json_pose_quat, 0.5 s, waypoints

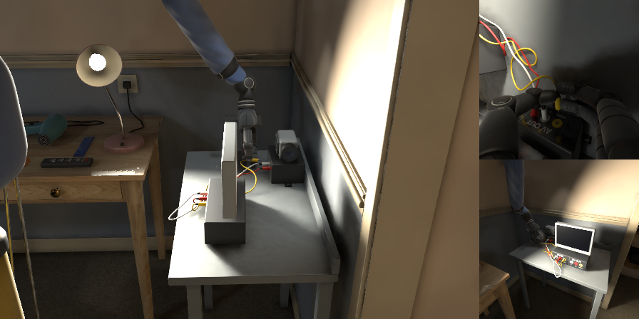R -87 -1038 32, -33 32 -89, 50 -74 -45, 1, tips 0 -15 159, 15 5 160, -15 12 161. Base. Camera -954 124 787, 55 -70 -46, -79 -62 0
{"arm": {"position": [-0.087, -1.038, 0.032], "rotation": [0.208, -0.926, -0.295, 0.110], "gripper": 0.001, "thumb": [0.000, -0.015, 0.159], "index": [0.015, 0.005, 0.160], "middle": [-0.015, 0.012, 0.161]}, "base": [0.000, 0.000, 0.000]}

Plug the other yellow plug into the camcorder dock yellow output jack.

{"arm": {"position": [-0.097, -1.043, 0.034], "rotation": [0.199, -0.925, -0.294, 0.132], "gripper": 0.000, "thumb": [0.000, -0.010, 0.156], "index": [0.015, 0.000, 0.158], "middle": [-0.015, 0.007, 0.158]}, "base": [0.000, 0.000, 0.001]}
